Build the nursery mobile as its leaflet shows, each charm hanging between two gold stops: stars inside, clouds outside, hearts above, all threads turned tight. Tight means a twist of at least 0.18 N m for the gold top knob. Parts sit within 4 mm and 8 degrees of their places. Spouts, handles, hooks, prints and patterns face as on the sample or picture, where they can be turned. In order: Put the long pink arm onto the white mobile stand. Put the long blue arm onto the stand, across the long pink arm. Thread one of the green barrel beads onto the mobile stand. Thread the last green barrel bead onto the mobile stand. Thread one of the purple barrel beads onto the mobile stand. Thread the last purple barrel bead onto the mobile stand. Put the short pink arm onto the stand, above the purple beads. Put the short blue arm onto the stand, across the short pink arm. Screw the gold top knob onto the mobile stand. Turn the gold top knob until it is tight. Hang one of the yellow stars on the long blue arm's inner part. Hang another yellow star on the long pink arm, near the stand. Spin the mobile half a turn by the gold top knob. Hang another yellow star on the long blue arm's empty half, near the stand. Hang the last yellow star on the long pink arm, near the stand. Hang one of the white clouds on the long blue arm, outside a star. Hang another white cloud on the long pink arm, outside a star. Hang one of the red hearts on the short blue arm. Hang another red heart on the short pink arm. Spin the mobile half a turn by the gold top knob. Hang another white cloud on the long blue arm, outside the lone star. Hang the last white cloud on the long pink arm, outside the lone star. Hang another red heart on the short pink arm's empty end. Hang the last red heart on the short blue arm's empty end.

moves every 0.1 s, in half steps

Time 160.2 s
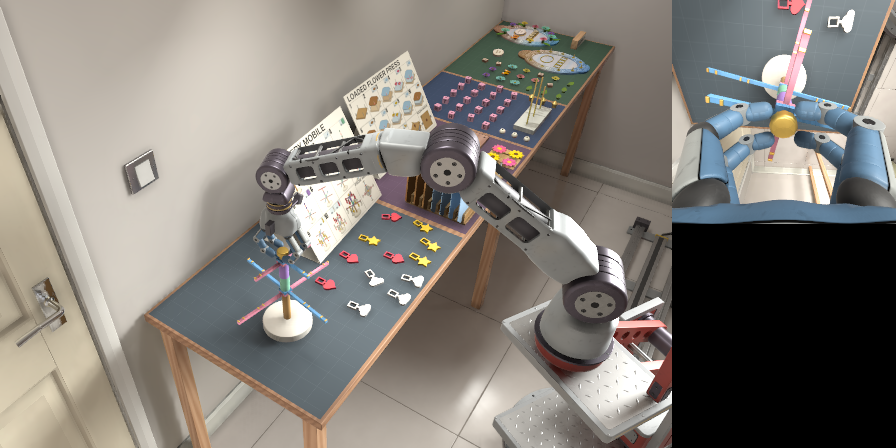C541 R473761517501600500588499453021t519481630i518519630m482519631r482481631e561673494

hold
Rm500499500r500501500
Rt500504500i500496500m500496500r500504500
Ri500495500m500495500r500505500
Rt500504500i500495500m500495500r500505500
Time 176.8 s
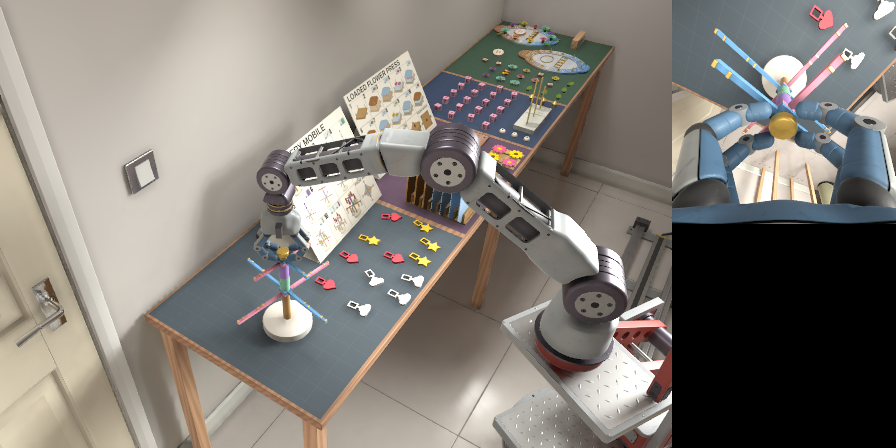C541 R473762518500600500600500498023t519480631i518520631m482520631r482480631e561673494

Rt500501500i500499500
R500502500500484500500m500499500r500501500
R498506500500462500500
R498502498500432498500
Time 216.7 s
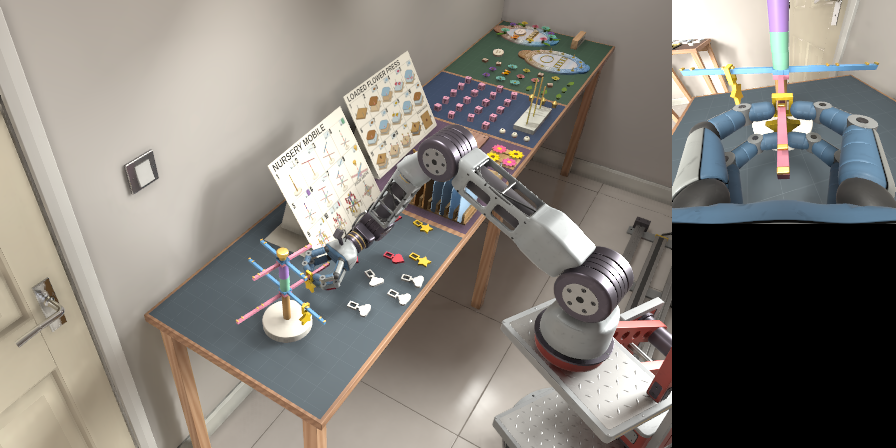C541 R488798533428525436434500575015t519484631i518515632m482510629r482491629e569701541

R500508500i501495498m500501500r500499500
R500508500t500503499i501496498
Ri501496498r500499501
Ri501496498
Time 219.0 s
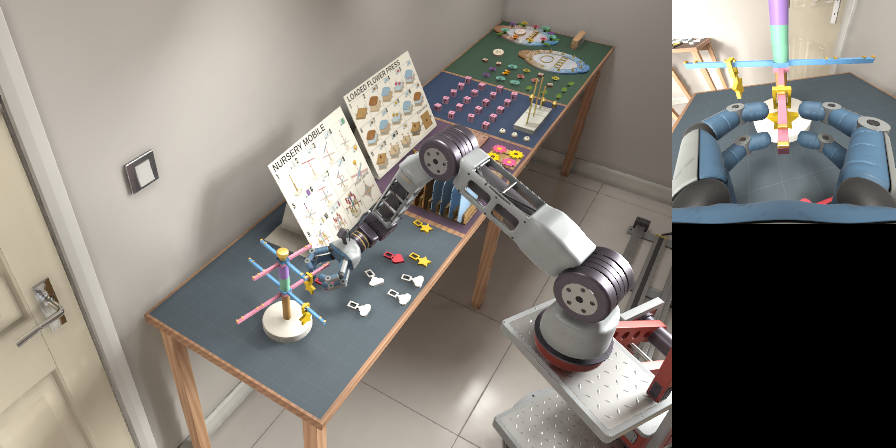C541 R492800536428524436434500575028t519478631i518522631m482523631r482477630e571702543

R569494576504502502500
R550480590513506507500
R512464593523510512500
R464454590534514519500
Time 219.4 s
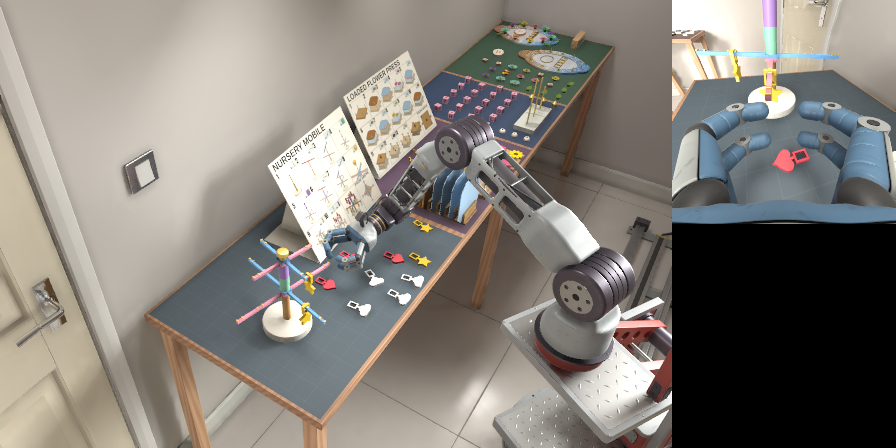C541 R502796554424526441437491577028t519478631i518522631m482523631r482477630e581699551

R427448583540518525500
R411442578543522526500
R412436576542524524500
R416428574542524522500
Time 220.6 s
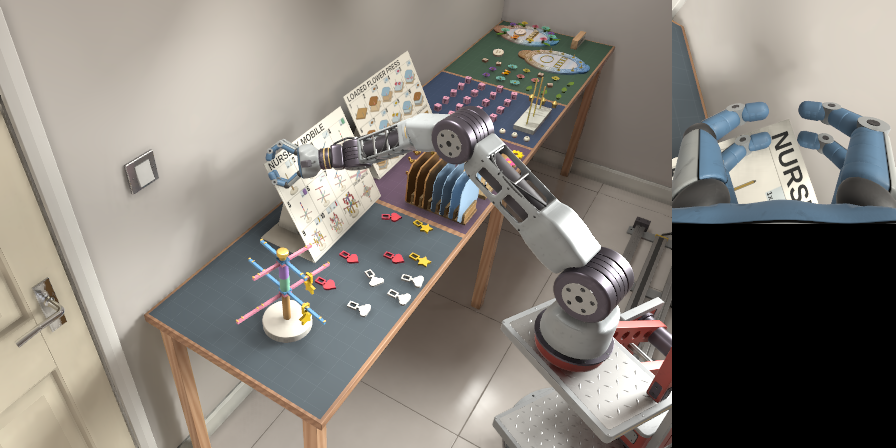C541 R456748598402518507486410542028t519478631i518522631m482522630r482477630e575686538

R442404527565536482500
R455414508563532468500
R467434491559526459500
R482454476548520456500
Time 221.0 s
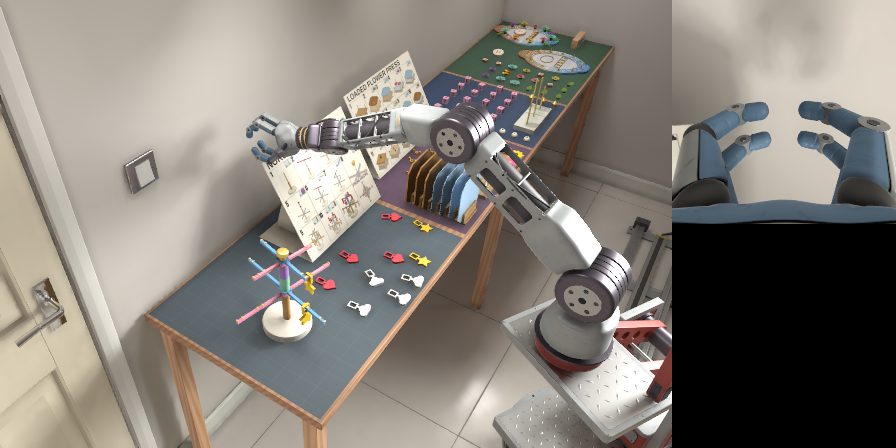C541 R447731602411526536474404504028t519478631i518522631m482522630r482477631e572678526

R491474467536514455500
R500482458530508453500
R504488449526502450500
R510498435523496444500
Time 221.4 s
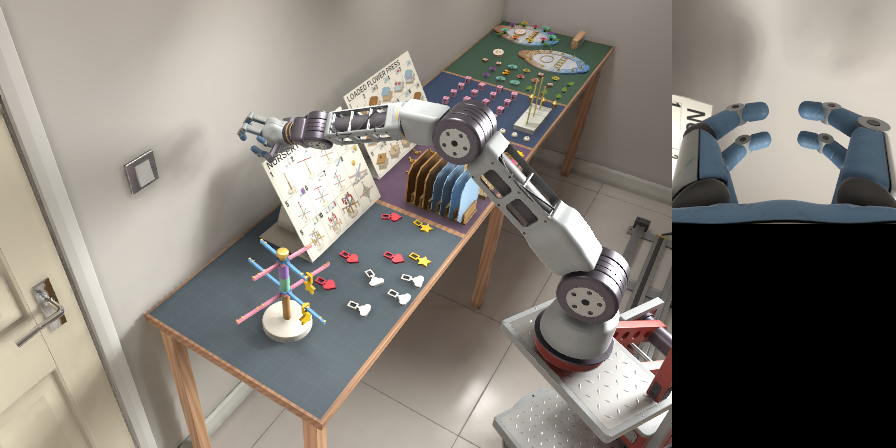C541 R446727594424543549444419485028t519478631i518522631m482522630r482477631e571672516

R515508420517490440500
R523518400512480433500
R530530383508472427500
R535540372502464428500
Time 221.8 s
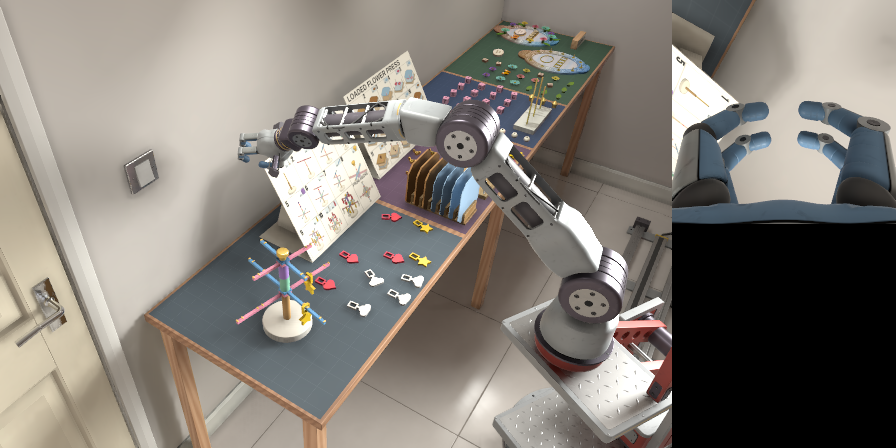C541 R451730578440565548420447471028t519478631i518522631m482522630r482477631e571667507

R537546372496460430500
R537554374488458437500
R537560376485458441500
R541564380479456448500
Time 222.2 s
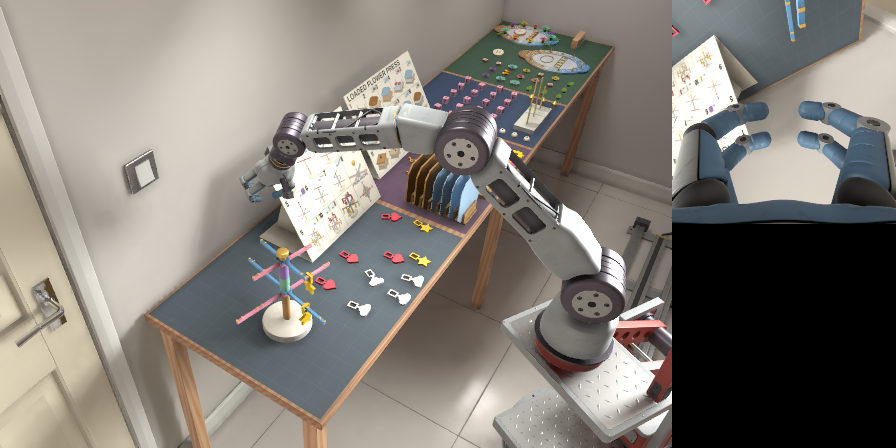C541 R460742549468590529417488446028t519478631i518522631m482522630r482477631e568667499

R542564382475456450500
R540554390474458456500
R535544400477460462500
R531530423479468472500
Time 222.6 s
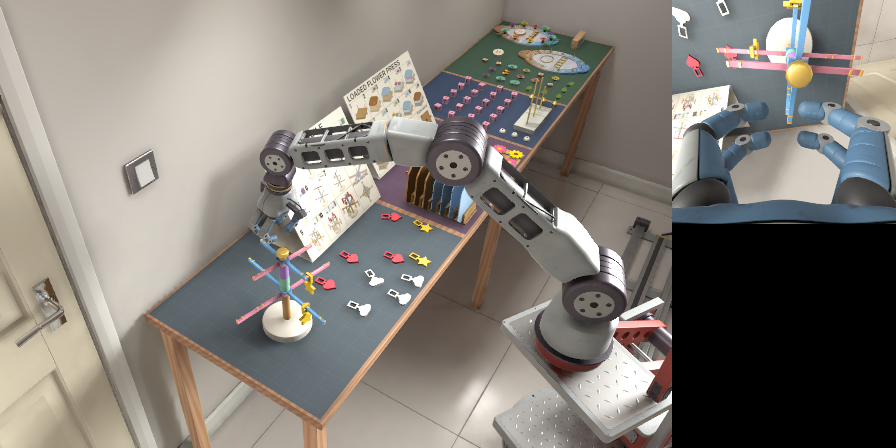C541 R469752525492599508435500424028t519478631i518522631m482522630r482477631e564670495

R521522444484476479500
R513512469489488489500
hold
hold
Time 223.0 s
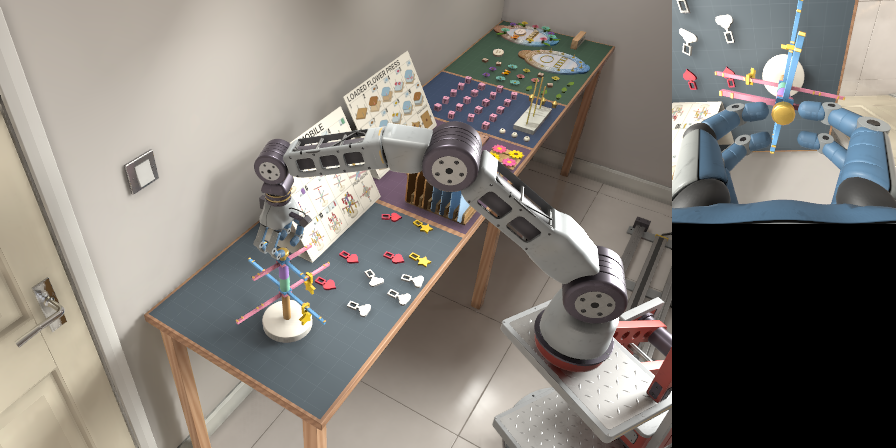C541 R473755517501600499444500417028t519478631i518522631m482522630r482477631e562672494

R498500502500500500500
hold
R500500500
hold
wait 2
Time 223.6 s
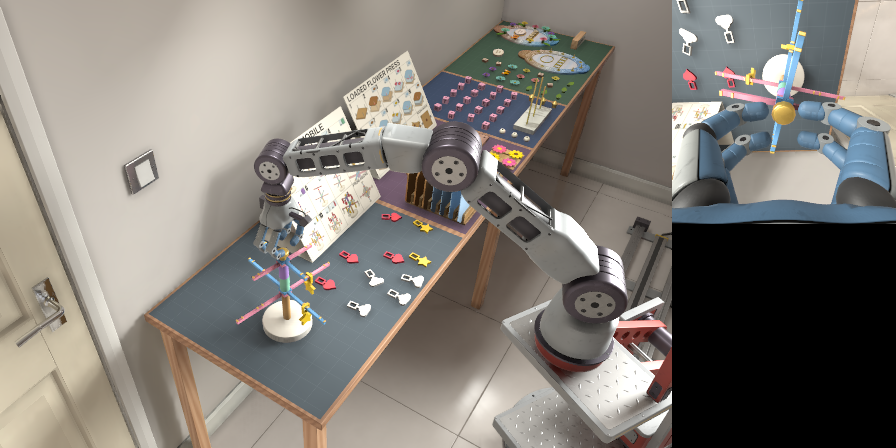C541 R473755517501600499444500417028t519478631i518522631m482522630r482477631e562672494

R500520500
R502538500502500500500
R502548500
R500540500
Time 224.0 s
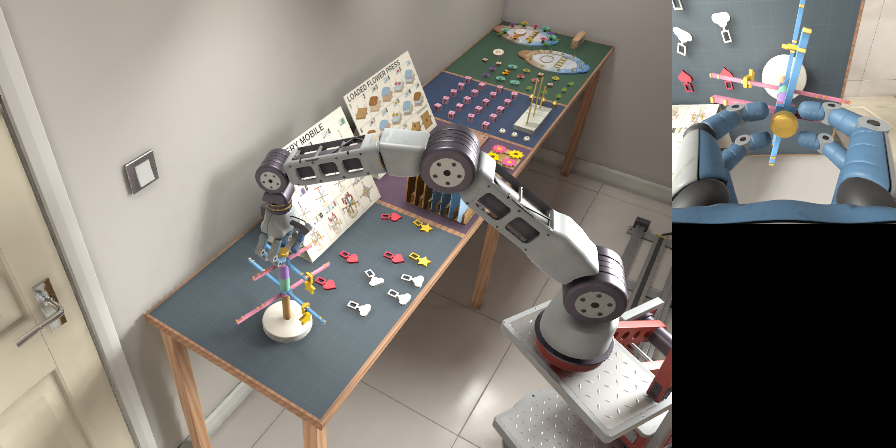C541 R473761517501600500444501417028t519478631i518522631m482522630r482477631e561673494

R498526500
R500510500
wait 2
Rt500502500i500498500m500499500r500502500
Rt500505500i500495500m500495500r500505500
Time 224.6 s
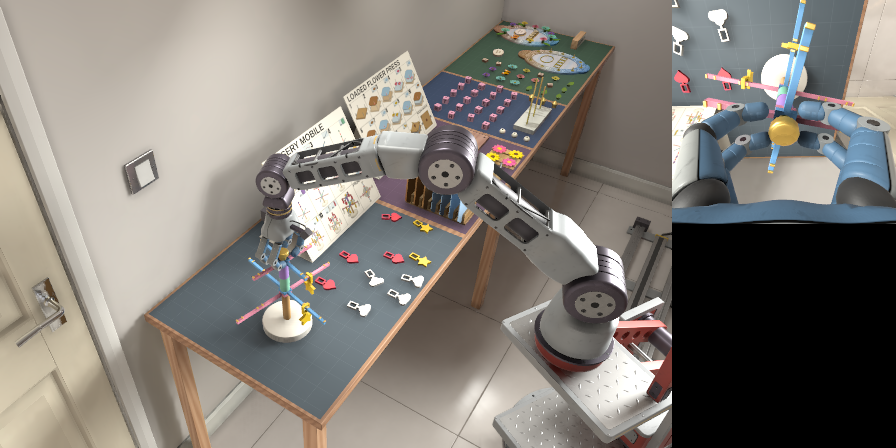C541 R473765517501600500444501417028t519478631i518522631m482522630r482477631e560674494

Ri500495500r500505500
Ri500495500m500495500r500505500
Rt500502500i500495500m500495500r500505500
Rt500502500i500495500m500495500r500505500
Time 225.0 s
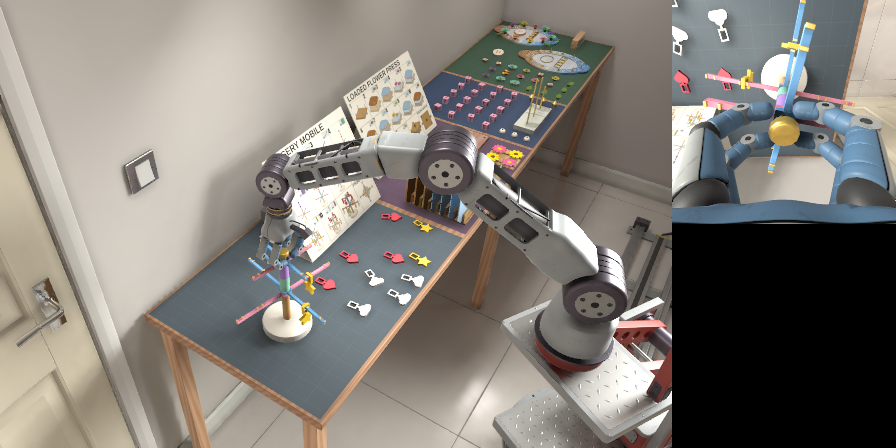C541 R473765517501600500444501417018t519483631i518517631m482517630r482483631e560674494

Rt500503500i500495500m500495500r500505500
Rt500504500i500495500m500495500r500505500
Rt500504500i500495500m500495500r500505500
Rt500504500i500495500m500495500r500505500
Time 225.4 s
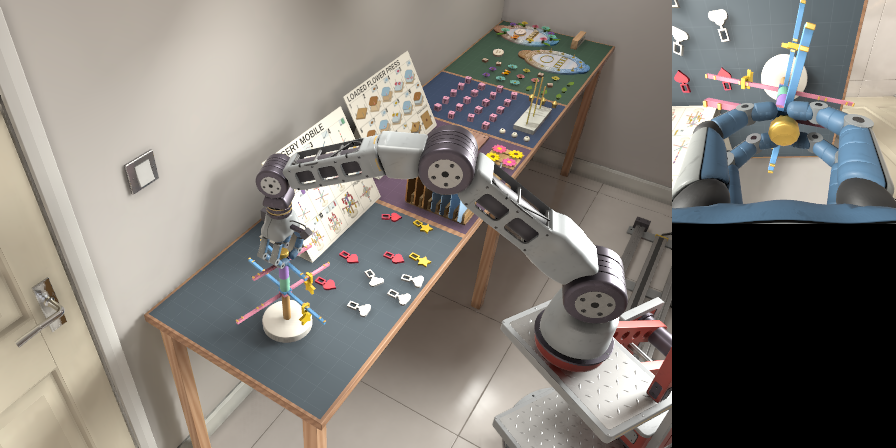C541 R473765517501600500444501417007t519487631i518510631m482511630r482489631e560674494

Rt500504500i500495500m500495500r500505500
Rt500504500i500495500m500495500r500505500
Rt500504500
R500496500t500505499
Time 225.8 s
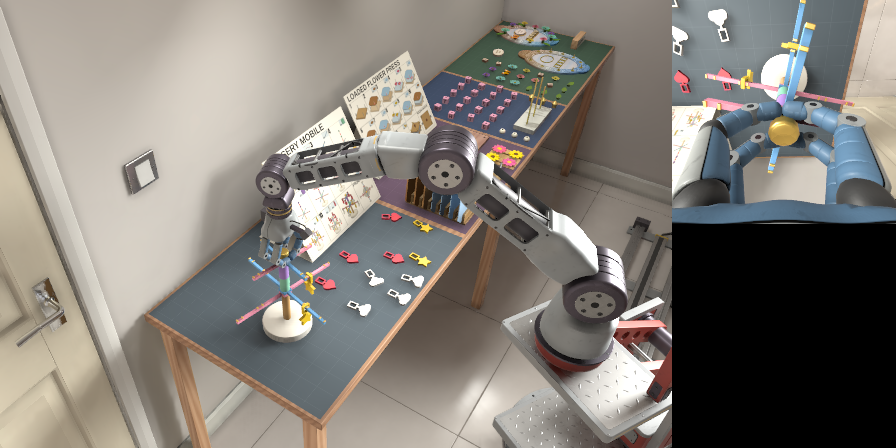C541 R473765517501600500444501417000t519492631i518506632m482507631r482493632e560674494

R500490500t500502498i500495497m500495497r500505497
R500488500t500506496i500488493m500489493r500512493
R500486500t500510493i500483488m500483489r500517488
R500484500500508500500t500512491i500481486m500481486r500519486
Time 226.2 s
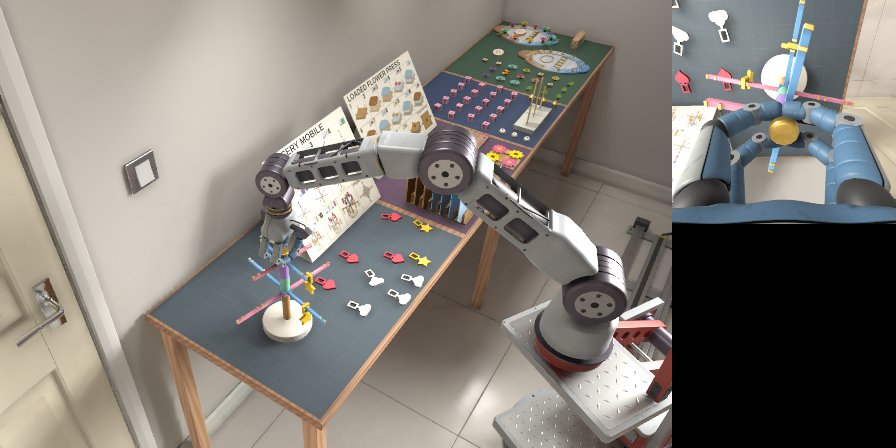C541 R473764517501600500444501417000t519493631i518504631m482506631r482495631e560674494

R498482498500518500500t500513490i500480484m500479484r500521484
R496486498500534500500t500514489i500478482m500477483r500523482
R496490496500546500500t499516488i500476480m500476481r500525480
R496492496500560500500m500476480r500525479
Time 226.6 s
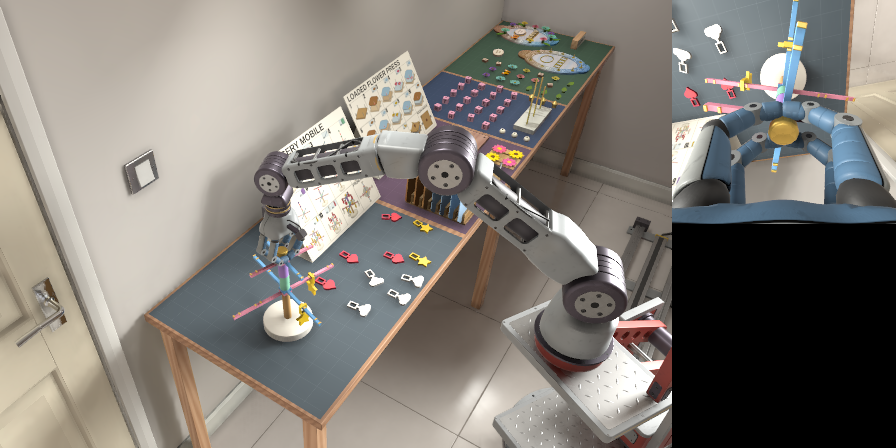C541 R472763517501600500428501431000t519494630i518504631m482505631r482495631e560674494

R495484494500568500500i500477481m500476481r500524481
R495484494500574500500i500476479m500475480r500525479
R495486494500574500500
R496492496500574500500t501514489i500478482m500477482r500523481
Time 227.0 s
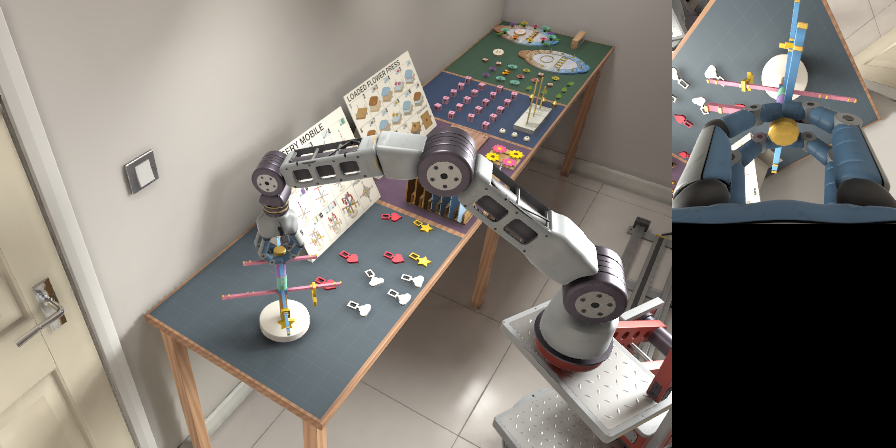C541 R471762516502600500404501473000t518494630i518504631m482505631r482495631e559675494

R494492497500574500500t501515488i500476479m500476480r500525479
R494492497500576500500
R495492494500576500500
R495492494500574502500
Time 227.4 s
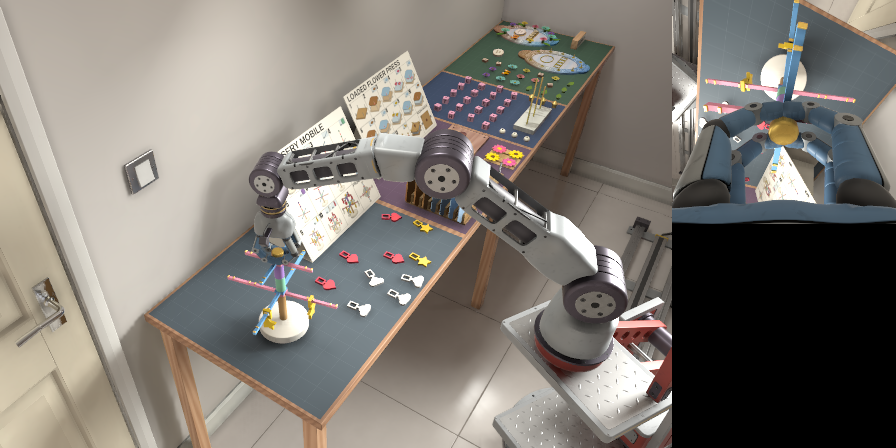C541 R470762515502600500402502519000t519494630i518504631m482505631r482495631e558676493

R495492494500574502500t499514489i500478481m500477481r500523481
R495492494500574500500
R495492494500576500500
R493492495500576500500
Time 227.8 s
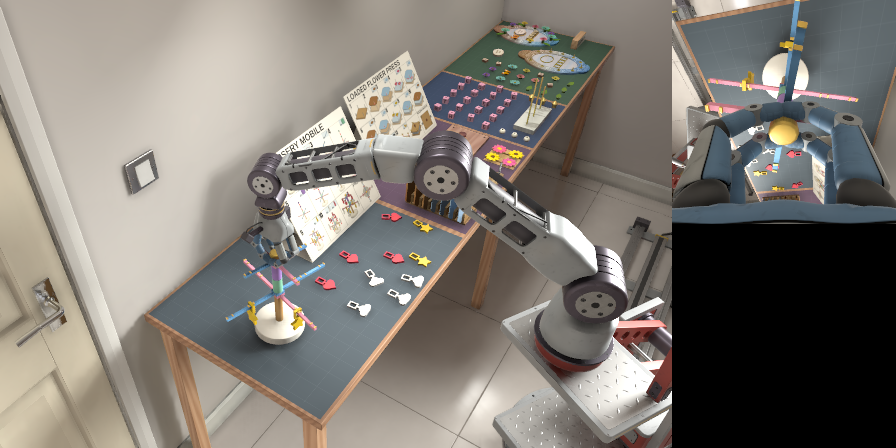C541 R469762514501600500424501565000t518494630i518504631m482505631r482495631e558676493

R493492495500574500500t500515488i500475479m500476480r500525479
R495492494500574500500
R495492494502574500500
R495492494502574500500
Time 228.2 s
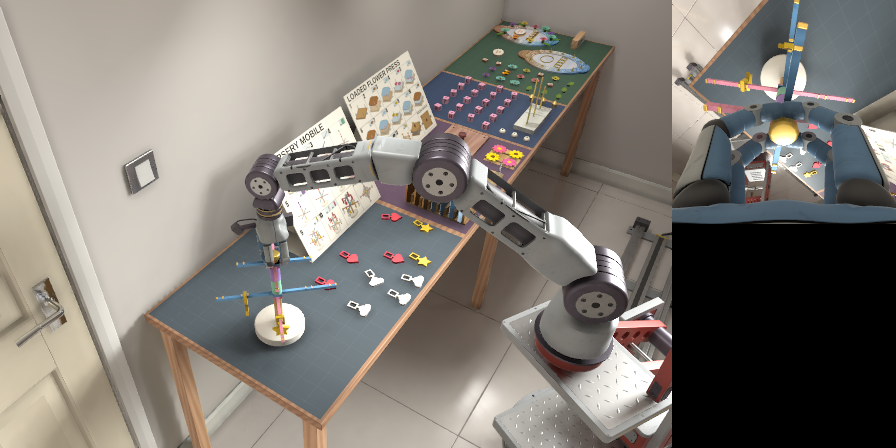C541 R468762513501600500473500596000t518494630i518504631m482505631r482495631e557677492

R495492494500574500500
R495490494500576502500
R495490494500576502500
R495492494500574500500
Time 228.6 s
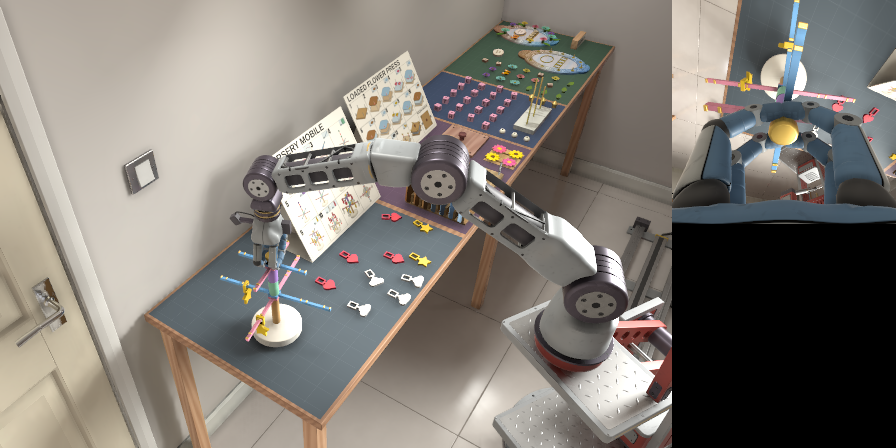C541 R467762512501600500525500597000t518494630i518504631m482505631r482495631e557678492

R496492496500572500500
R493492495500566500500
R495490494500556500500
R496492496500542500500
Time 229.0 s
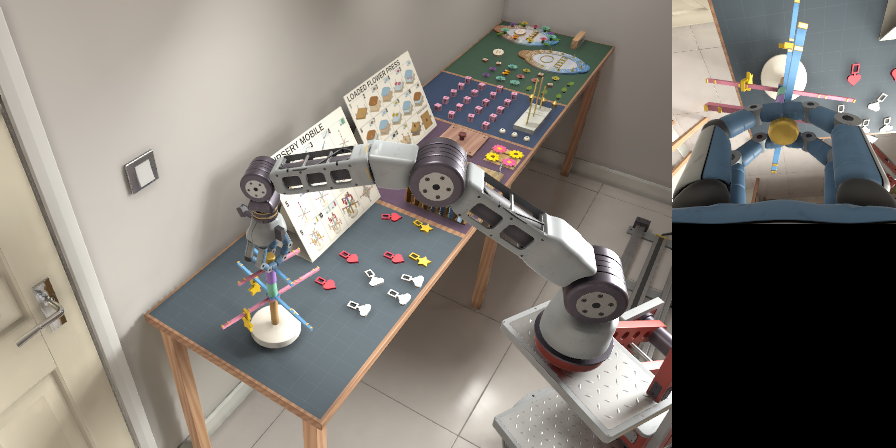C541 R466762511501600500562499578000t518494630i518504631m482505631r482495631e556679491

R500494498500528500500
R500496500500516500500
R502498500
R500500500
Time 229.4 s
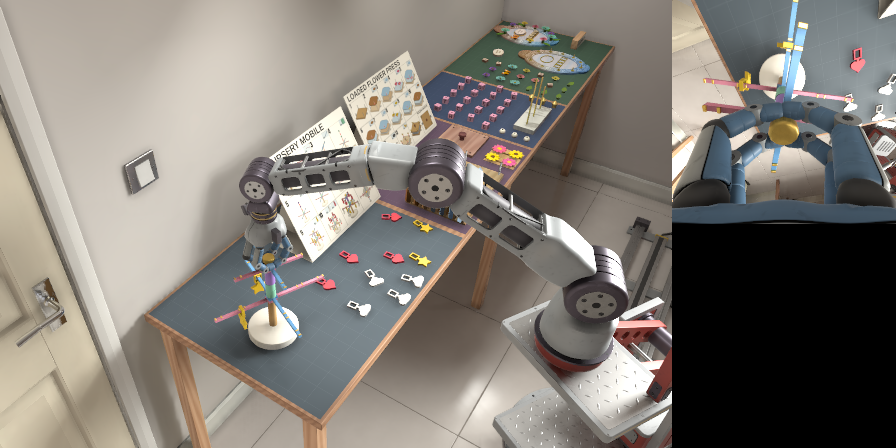C541 R465763510502600500576499565000t518494630i518504631m482505631r482495631e555680491

R500500500
R500500500
R502498500
R502498500
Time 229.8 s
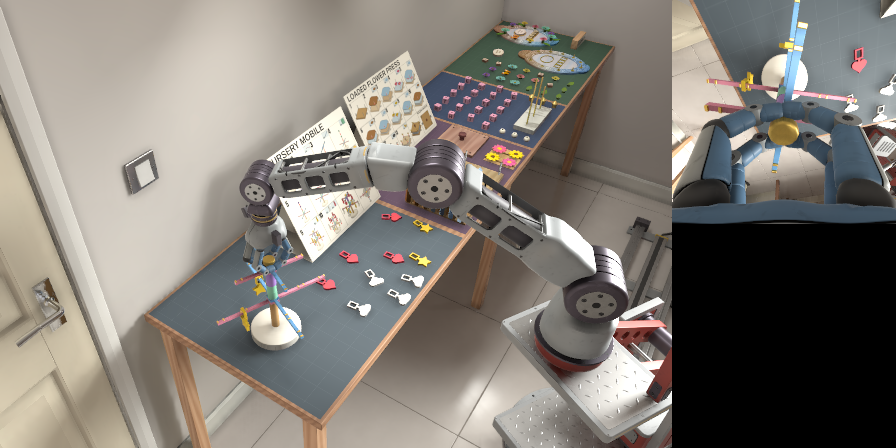C541 R465764510502600500575499566000t518494630i518504631m482505631r482495631e555680491

R500498500
R500498500
R500500500
Rt500514489i500478482m500477482r500523482
hold
Rr500523481
hold
Ri500478481
hold
Rt501515489m500476481r500524481
R500492500i500477480r500524480
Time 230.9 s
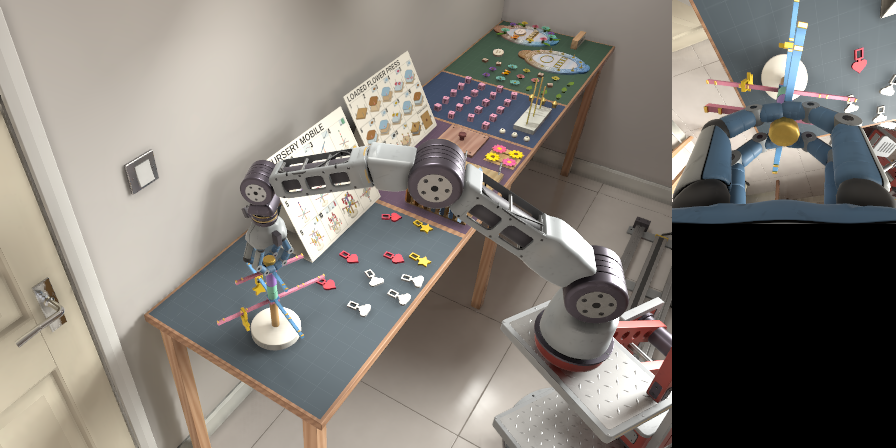C541 R465765511501600500575499566000t518494630i518504631m482505631r482495631e555680492

Ri500477481
Rt500515488i500476480m500475480r500525479
hold
R500492500
hold
Rm500476480
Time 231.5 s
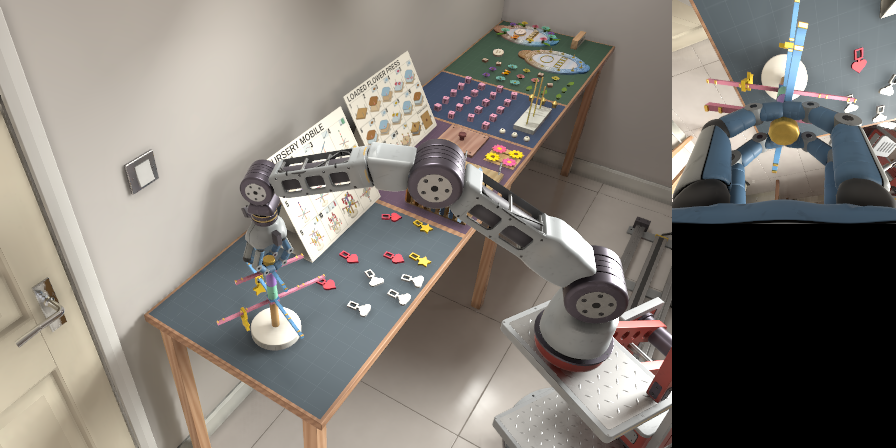C541 R465764510502600500575499566000t519494630i518504631m482505631r482495631e555680492

Rt500514488i500477480m500477480r500524479
Rt500513488i500478480r500523479
Rm500478480
Rt499512488i500480480m500479480r500521480
Rt499511489
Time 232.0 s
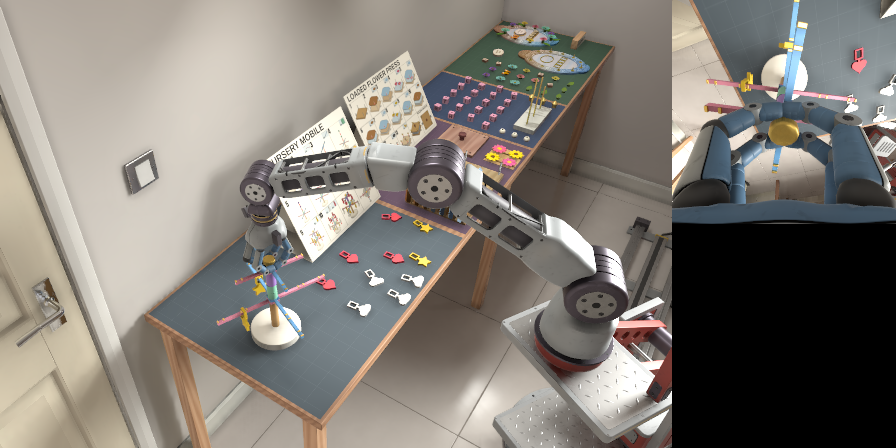C541 R465764511502600500575499566000t519494629i518503630m482505630r482495630e555680492

R500498500i500481481m500480481r500520480
Rt500504493i500489488m500488487r500512487
Rt500491499i500508498m500506497r500494497
Rt500480503i500523502m500521501r500479501
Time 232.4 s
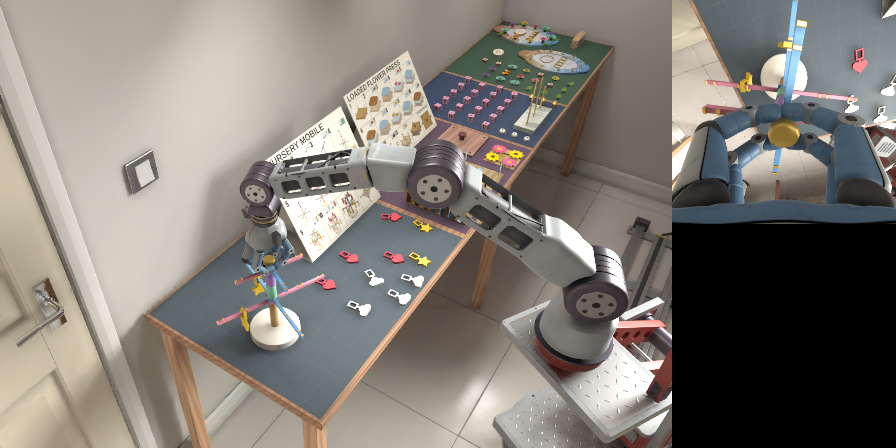C541 R465765511502600500575499566000t518491627i518504628m482506628r482494628e555680492

Rt500480503i500526503m500523503r500477502
R502496500t500488502i500521502m500519503r500483503
Rt500498500i500508500m500507501r500494501
Ri500499500m500499500r500500501
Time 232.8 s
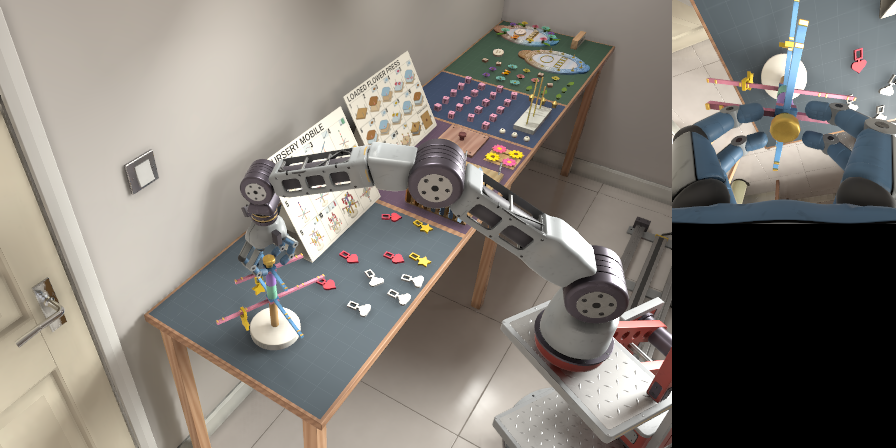C541 R465764510501600500575499566040t518473630i518529631m482528631r482473631e555680492

Rt500503500i500496500r500502500
Ri500496500m500497500r500503500
Ri500497500m500498500
Rt500501500m500498500
Rt500501500i500498500r500501500
Rt500501500r500501500
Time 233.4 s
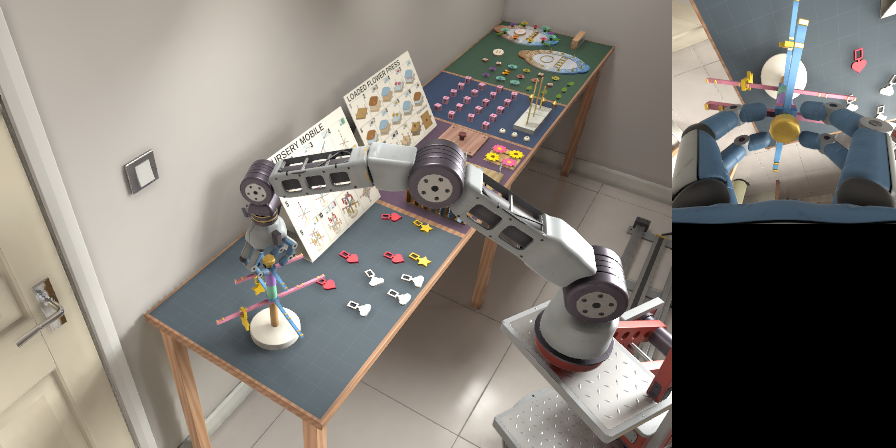C541 R465764511501600500575499566031t518476630i518523631m482524630r482476631e555680492

Rt500501500m500499500r500501500
Rr500501500
Rt500501500i500499500m500499500r500501500
R500488500m500499500r500501500
R500476500
R500464500
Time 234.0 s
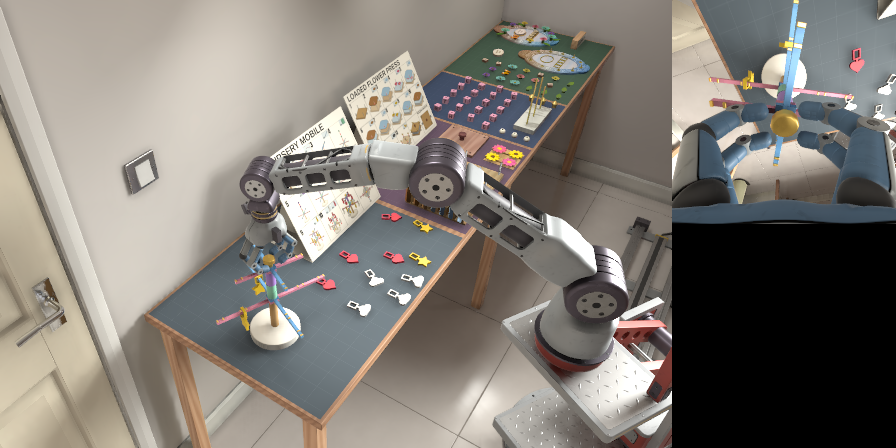C541 R465761511501600500575499566029t518477630i518522631m482522630r482478631e555680491

R500464500
R500474500
hold
hold
R500500500
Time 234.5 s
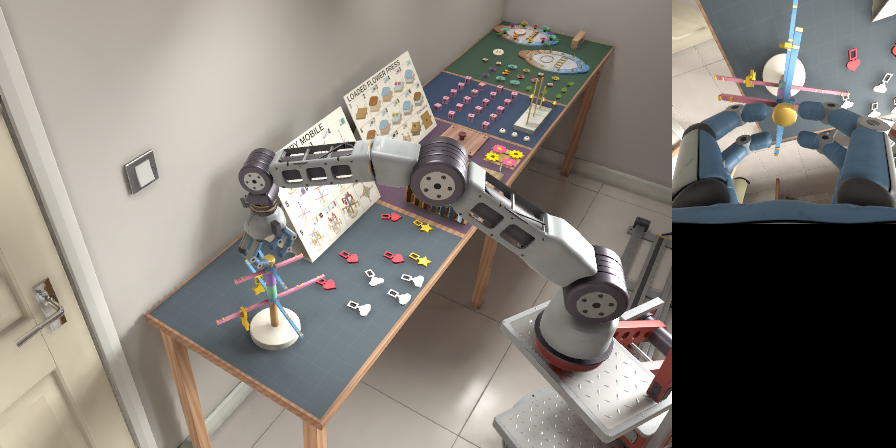C541 R465757511501600500575499566029t518477630i518522631m482522630r482478631e556679491

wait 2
R517494513496498498500
R537490527492494497500
R563490551488492495500
R578502563487492493500
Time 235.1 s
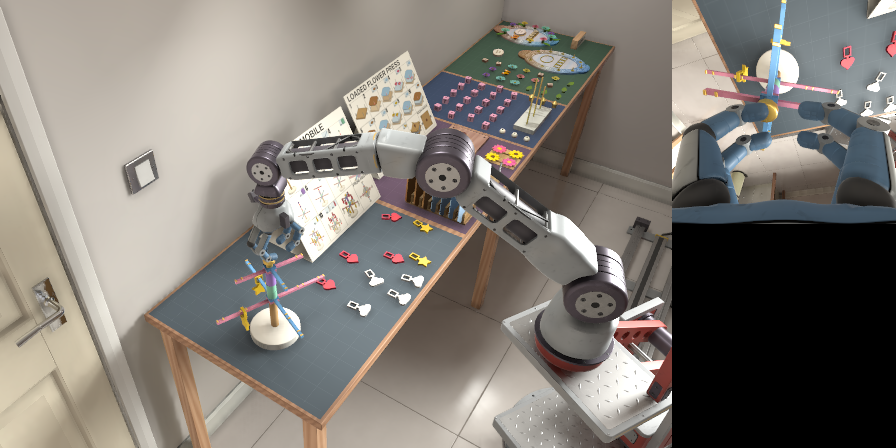C541 R472756515504600495573501568029t518477630i518522631m482522630r482478631e560675495

R586522581489492491500
R584542587493494491500
R584558589495496490500
R586560585497496490500
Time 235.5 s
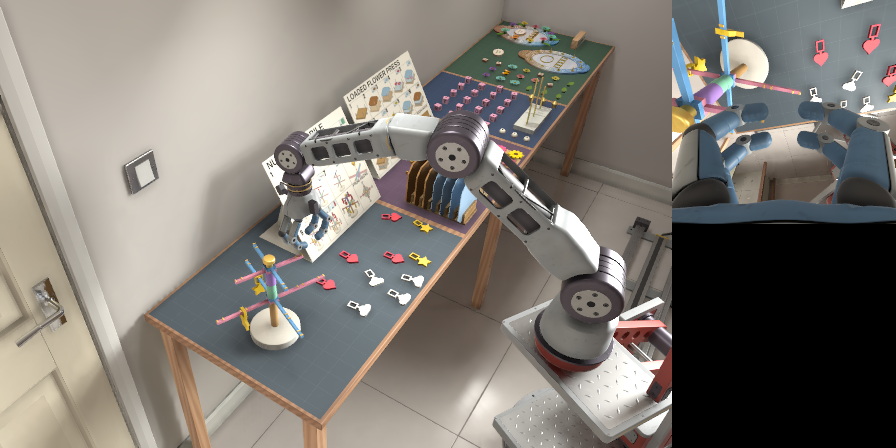C541 R487761530509599490571501571029t518477630i518522631m482522630r482478631e567670504

R587564579497496490500
R589566574499496490500
R593566572499494490500
R594566568497494490500
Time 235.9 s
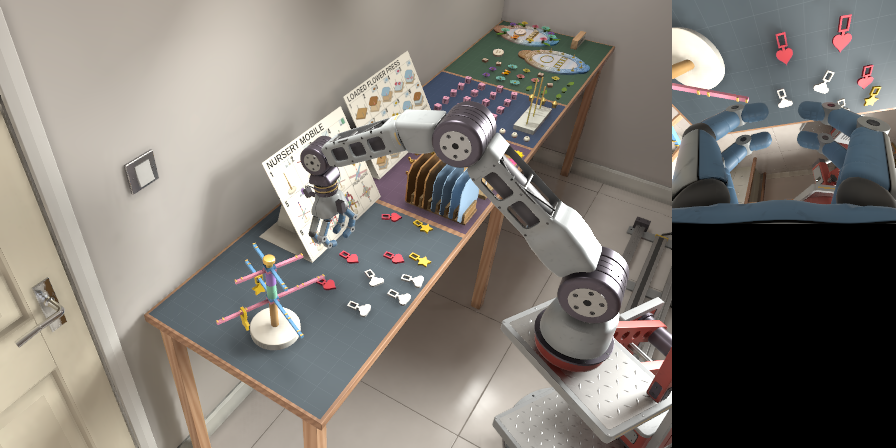C541 R505774546516598488569498573029t518477630i518522631m482522630r482478631e571671514

R598566564497496492500
R602566559497496492500
R605566555497496494500
R605564553498496496500
